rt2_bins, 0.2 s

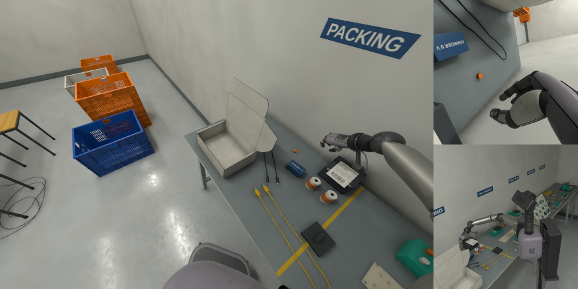R 637 -315 132, 36 -21 -91, 50 87 0, 9, tips 12 24 104, 12 55 106, 6 37 62, -8 34 55. Base. Camera 128 23 620, 61 19 -77, 30 -95 0

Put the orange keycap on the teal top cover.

0 128 128 128 128 128 128 227 128 128 128 128 128 128 128 128 128 128 128 128 147 145 140
